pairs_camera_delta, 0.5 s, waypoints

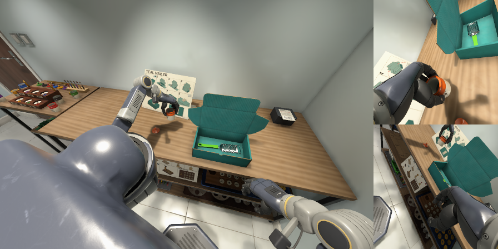R 229 268 439, 0 71 70, -36 -66 66, 40, tips 15 20 124, 21 75 125, 4 74 125, -13 75 121, -27 77 110. L -97 -72 760, 0 70 71, -92 29 -28, 48, tips 15 -14 124, 21 -76 125, 4 -77 125, -12 -69 122, -27 -72 109. Base. Head 43 45. Camera 640, 0 -71 -70

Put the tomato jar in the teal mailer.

R: position x=+0 y=+0 z=+0 thumb thumb_x=+0 thumb_y=+0 thumb_z=+0 index index_x=+0 index_y=+0 index_z=+0 middle middle_x=+0 middle_y=+0 middle_z=+0 little little_x=+0 little_y=+0 little_z=+0 | L: position x=+46 y=+61 z=-88 rotation rx=-0.5 ry=+6.7 rz=+6.1 grip=-15 thumb thumb_x=+1 thumb_y=-18 thumb_z=-3 index index_x=+0 index_y=+11 index_z=-2 middle middle_x=+0 middle_y=+8 middle_z=-2 ring ring_x=+0 ring_y=+0 ring_z=+0 little little_x=+0 little_y=+0 little_z=+0 | base forward=+0 left=+0 turn_left=+0.0
